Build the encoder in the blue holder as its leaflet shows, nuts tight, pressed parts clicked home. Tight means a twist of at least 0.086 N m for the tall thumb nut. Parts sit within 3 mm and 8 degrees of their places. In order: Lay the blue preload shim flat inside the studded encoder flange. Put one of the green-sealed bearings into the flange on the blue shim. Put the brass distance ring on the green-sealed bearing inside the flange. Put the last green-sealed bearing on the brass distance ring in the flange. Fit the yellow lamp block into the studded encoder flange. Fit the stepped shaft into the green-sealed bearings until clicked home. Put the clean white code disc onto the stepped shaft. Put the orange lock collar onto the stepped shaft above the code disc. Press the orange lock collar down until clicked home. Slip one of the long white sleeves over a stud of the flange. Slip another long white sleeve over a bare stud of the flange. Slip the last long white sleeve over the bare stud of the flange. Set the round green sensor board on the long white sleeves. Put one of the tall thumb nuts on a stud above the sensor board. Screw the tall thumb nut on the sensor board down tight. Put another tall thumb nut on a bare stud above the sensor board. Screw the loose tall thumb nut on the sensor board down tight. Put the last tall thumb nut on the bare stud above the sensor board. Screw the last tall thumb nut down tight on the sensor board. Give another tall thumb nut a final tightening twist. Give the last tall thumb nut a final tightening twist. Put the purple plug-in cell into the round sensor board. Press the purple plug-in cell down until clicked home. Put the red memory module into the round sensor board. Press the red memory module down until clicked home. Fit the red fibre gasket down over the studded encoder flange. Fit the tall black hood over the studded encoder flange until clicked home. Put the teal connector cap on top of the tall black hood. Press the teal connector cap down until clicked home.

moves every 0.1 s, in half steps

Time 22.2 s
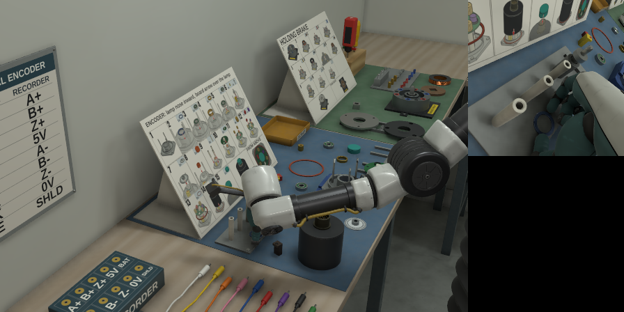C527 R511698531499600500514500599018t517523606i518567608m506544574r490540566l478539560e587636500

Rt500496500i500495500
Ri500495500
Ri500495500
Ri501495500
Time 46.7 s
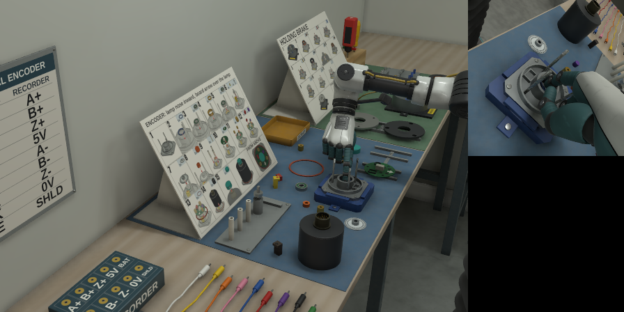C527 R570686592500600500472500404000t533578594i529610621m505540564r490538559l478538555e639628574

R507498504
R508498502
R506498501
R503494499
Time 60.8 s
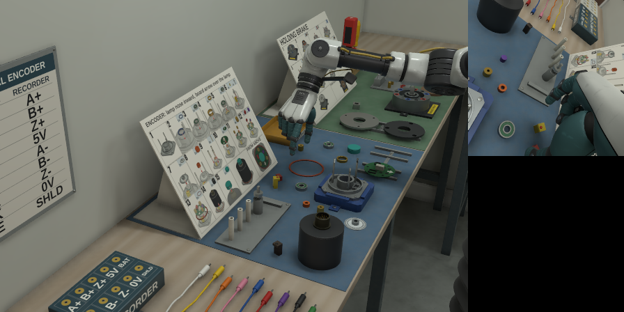C527 R539668591501600500438500421039t515511624i515586625m506543574r491541566l479539560e624616580

R466514583502594501500t500504500i500488500
R476514581502596501500t500502500i500495500
R486512578502596501500t500502500i500496500
R494514575502596501500
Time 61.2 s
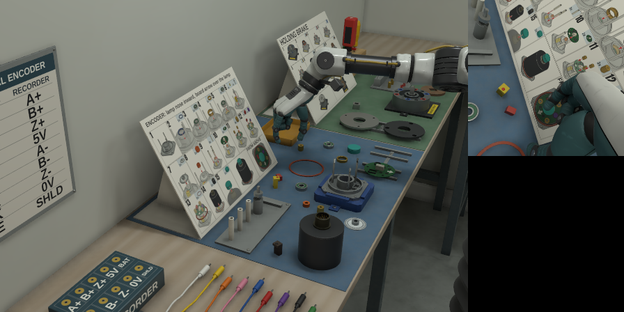C527 R534672609501600499402501478030t515516625i515577625m506543574r491541566l479539560e628615581

R503512569502592501500t500503500i500495500
R513514567502592501500t500501500i499500500
R520512562503590500500
R528514558503588500500
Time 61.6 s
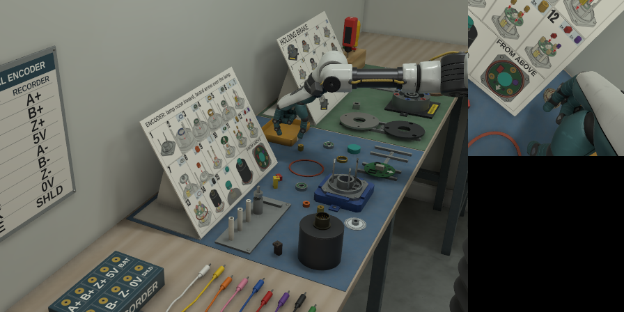C527 R537675623500600499409501541028t515517625i515576625m506543574r491541566l479539560e633618580

R537514556503590500500
R547514556503594500500
R559514555503596500500
R570516554503598500500
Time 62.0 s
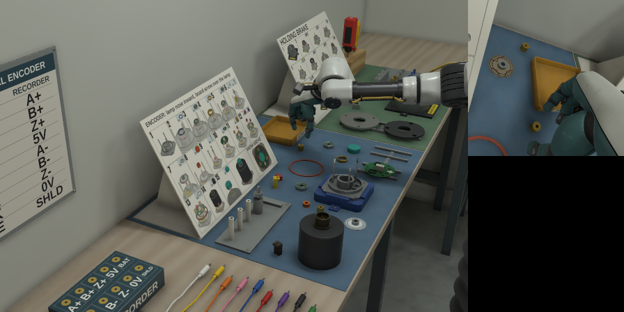C527 R546678634500600499447501585028t515517625i515577625m506543574r491541566l479539560e632623577

R578514550501594498500
R586514546501594498500
R583512541501584498500
R574514529501570498500
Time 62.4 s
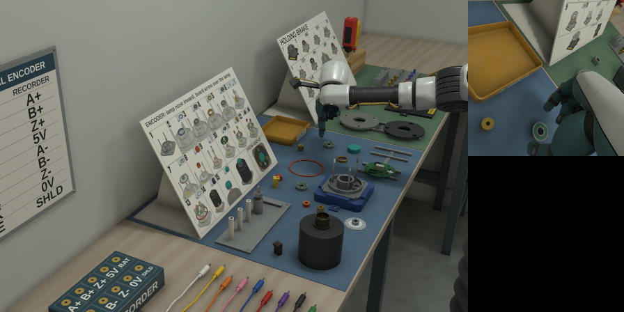C527 R564682645499600500514500599028t515517625i515577625m506543574r491541566l479539560e629625575

R553516517501546498500
R532522508501526498500
R514516501500512500500
R505506497
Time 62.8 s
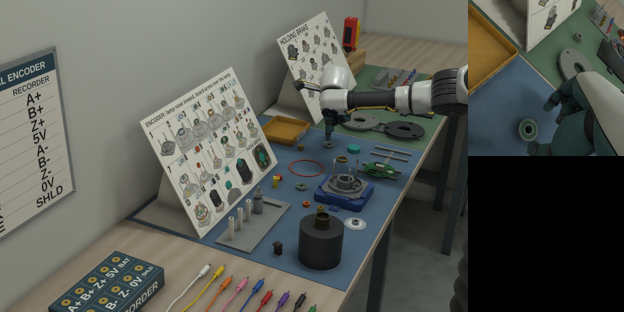C527 R569686647500600500532500595028t515517625i515577625m506543574r491541566l479539560e626626573

hold
hold
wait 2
R500508497
R500522497
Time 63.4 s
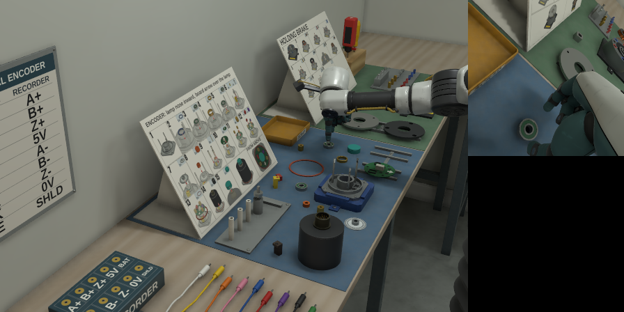C527 R569687647500600500531500595028t515517625i515577625m506543574r491541566l479539560e626627573

R500532497
R500530497501500498500
R500524497
R500514497
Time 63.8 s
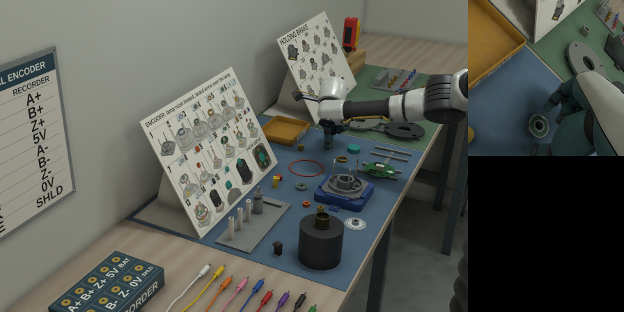C527 R569694647500600500532500595028t515517625i515577625m506543574r491541566l479539560e621629569

R503504497
hold
Ri501500500
Ri501499500
hold
Rt499512500i500488500
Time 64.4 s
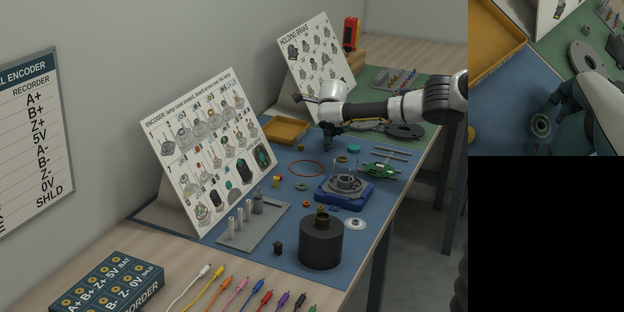C527 R569695647500600500532500595028t515517625i515577625m506543574r491541566l479539560e620629569

hold
Rt500503499i500497499
Rt501509498i501491498m500500499r499500498l500500499
Rt502514497i502487497m500500497r499500497l500500497
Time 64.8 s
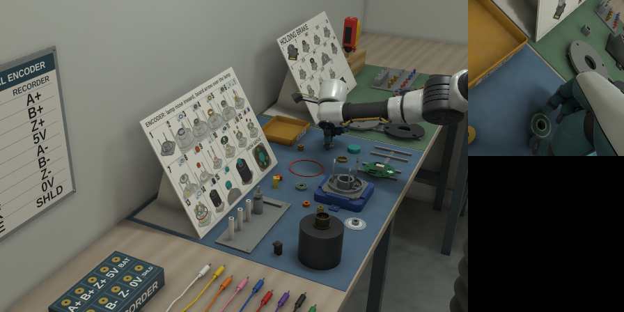C527 R569695647500600500531500595018t515524624i515569625m506543574r490541566l479539559e620629569

Rt502515497i502486497l501500497
Rt501515496m500500497r500500497
Rt501514497i501489497m500500497r500500497l501501498
R503488497m500500497l501500498
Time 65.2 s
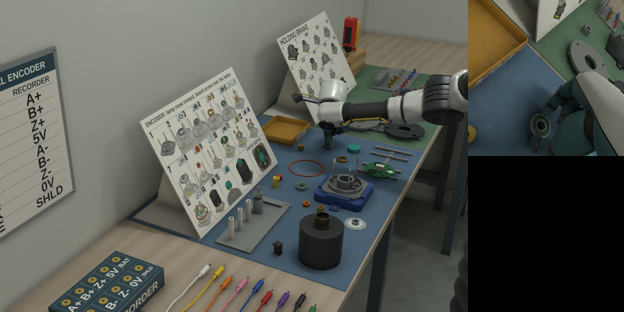C527 R569695647500600500531500595015t515525624i516566625m506543570r490540562l479540556e620629569

R503470497m500500497r500500497l500500498
R502454488500496500500
R501450470500490497500m500500497r500501497l500500498
R501454447500482497500
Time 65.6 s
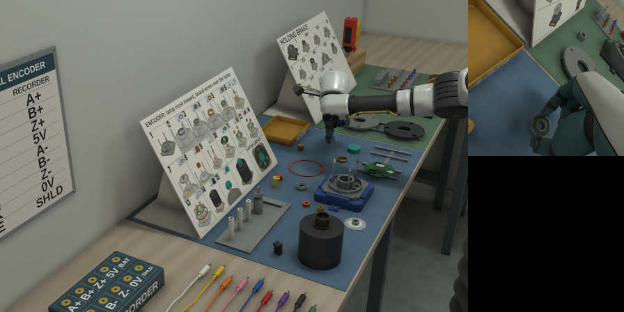C527 R569688643501600500527499596015t515526624i515567625m506543566r490541559l479540553e628628572

R500460423498474496500i502488497m500500497r500501498l500501498
R500462405498468493500
R498460388499462492500
R498458378499458492500m500502499r500501499l500501499
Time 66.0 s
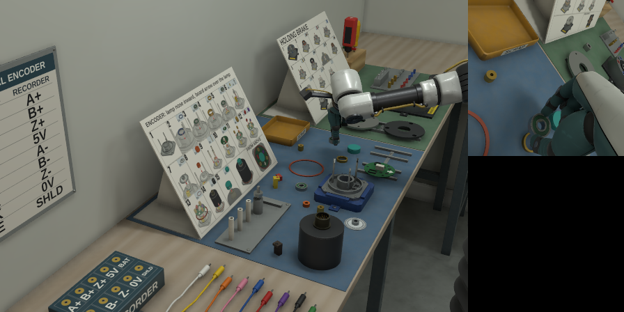C527 R569680623506600501503498600015t515526624i516567625m507543564r490541557l478541552e643621579

R498456368498454490500
R497454364498452490500
R496454361499452489500r500501499
R496456368500456490500
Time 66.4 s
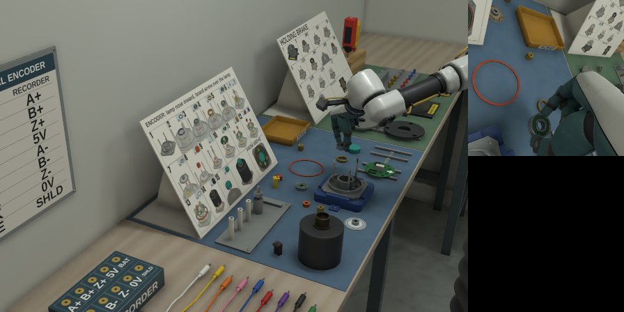C527 R569671596512599505470499595016t515526624i516567625m506545563r490542556l478542551e650611585

R494464383501460493500
R494474403502466494500
R495494427502474494500
R494514449501484496500
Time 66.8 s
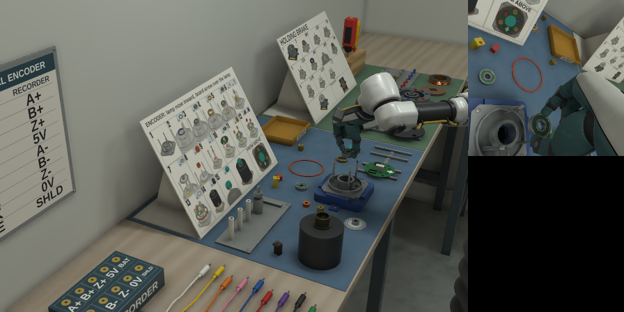C527 R569668578515599509450500586016t515526624i516567625m506545563r490543556l478542551e653632571

R497536472500492497500
R499548489500496500500
R498548496
R500538497
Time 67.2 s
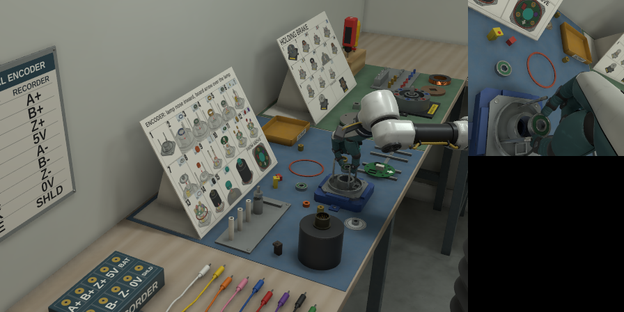C527 R569677576515598509447500585016t515526624i516567625m506545563r490543556l478542551e654642559

R500518497
R500504497
hold
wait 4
R497498497
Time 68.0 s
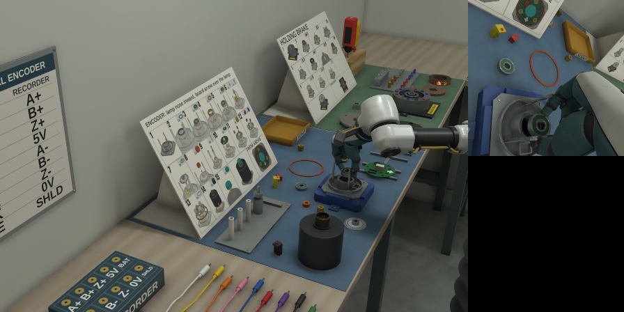C527 R569679576515599509448500585016t515526624i516567625m506545563r490543556l478542551e655643557

hold
hold
R497502500501500498500
R497508500
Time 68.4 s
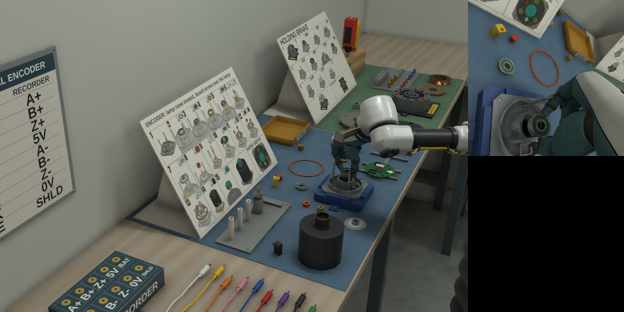C527 R569679576515598509448500585016t515526624i516567625m506545563r490543556l478542551e654644557

R497510500501500498500
R498506499
R498504499t502514497
R498504496
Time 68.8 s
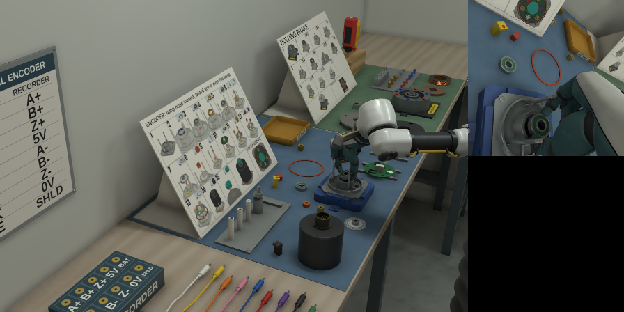C527 R569681577515598510448500585015t515526624i515567625m506545563r490543556l478542551e654645555

R498502496497500503500
R497500495495500506500
R498500499495500509500
R501502498494500511500
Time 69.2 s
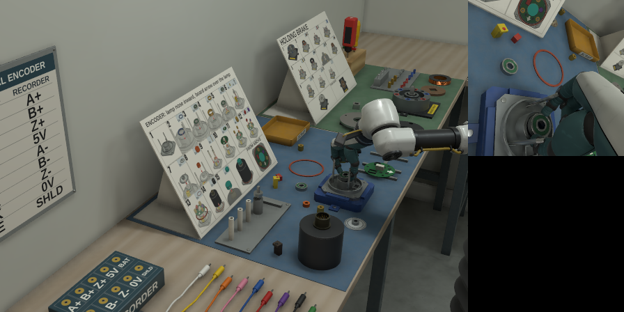C527 R568682576511599507448500585015t515526624i515567625m506545563r490543556l478542551e656643558

Rt502511497i501490497
Rt502509498i501491498
hold
hold
Rt500505499i500495499
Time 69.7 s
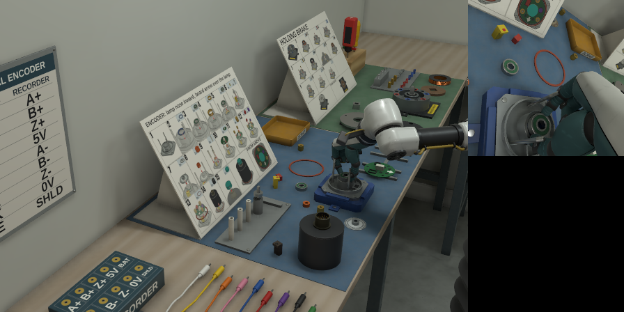C527 R569682576508600505448500585016t516526624i515568625m506545563r490543556l478542551e658641560

Rt499500500i500499500
Rt500498500i500502500
Rt500496500i500504500
Ri500504500
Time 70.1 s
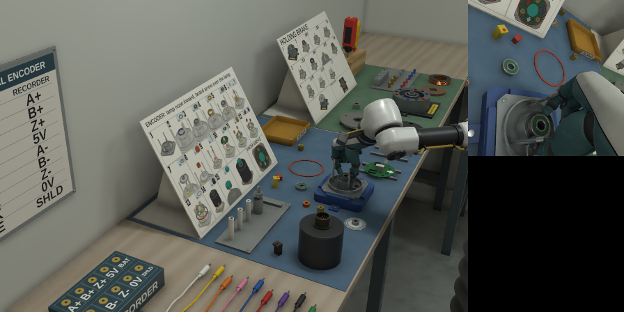C527 R569682576508599505448500585019t515524625i515569625m506545563r490543556l478542551e658641560

Rt500497500m500499502r500499502l500499501
Rm500499506r500499504l501498503
Rl501498506
R498490499m500500506r500499506l500500504
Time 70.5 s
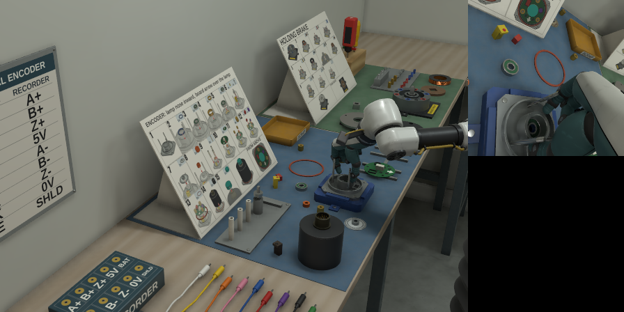C527 R569682576508599505448500585023t515521624i515573625m507544568r490542559l479540554e658641560

R498476499m500500506l500500502
R500458497m500499504r500499505l500500502
R500444497m500500502r500500502
R500442497m500500501r500500502
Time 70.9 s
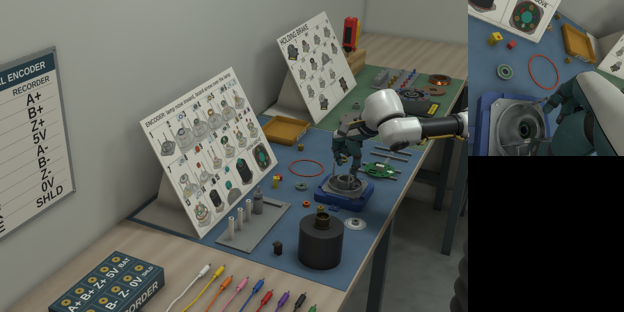C527 R569675576508600506448500585023t515521624i515573625m507543573r490540565l478540558e657635567

R497452497l500500502
R498468496
Rl501500501
hold
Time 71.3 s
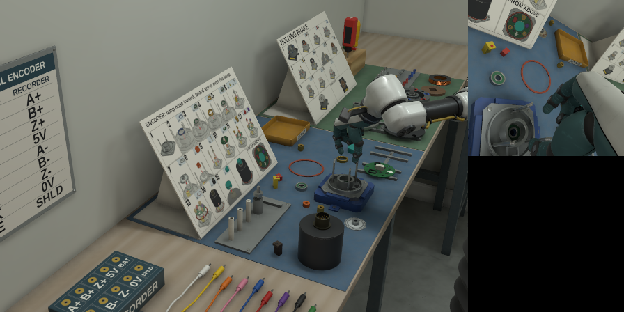C527 R569668576508599506448500585023t515521624i515573625m507543574r490541566l478539559e656627574

hold
R497498497
hold
R494498498
hold
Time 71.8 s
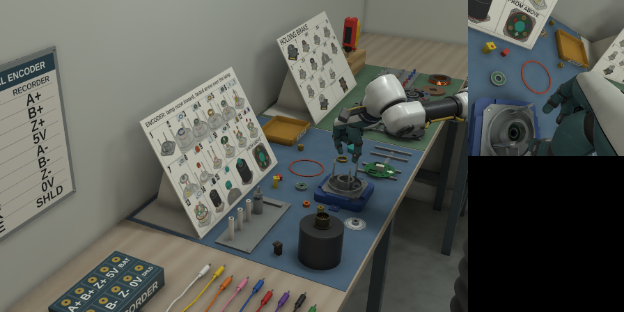C527 R568668577509599505448500585023t515521624i515573625m507543574r490541566l479540559e655628574

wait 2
Rt500499500i500502500
Rt500492501i500510501
Rt500481501i500521501
Rt500473500i500527499m500500501
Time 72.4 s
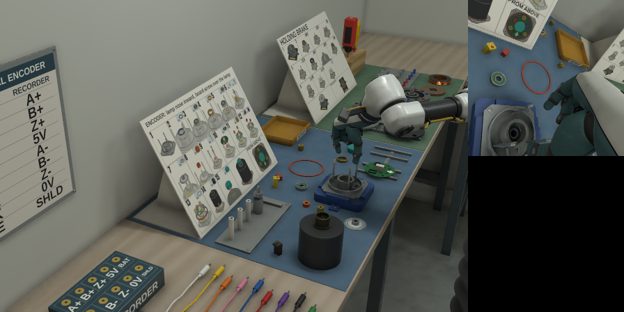C527 R568668577508599505448500585036t515513626i515584627m507544574r490541566l479540559e655628573

Rt500475497i501522497
Rt500485497
hold
hold
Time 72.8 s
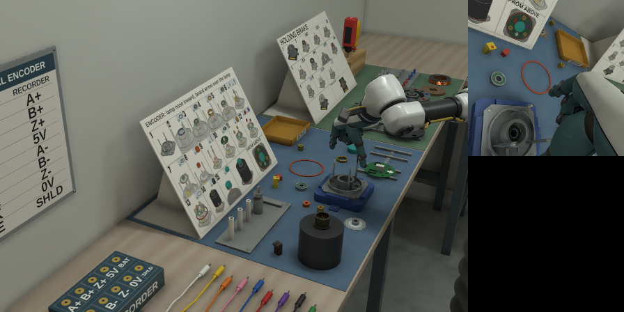C527 R568668577508599505448500585071t515488623i516604624m507544574r490541566l479540559e655628573

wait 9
R500498503500506500500t500515501i499488501
R501498508499510502500t500517499
R502496517500516503500t500516496i500488499
R502496522500522503500t500512489i500490490
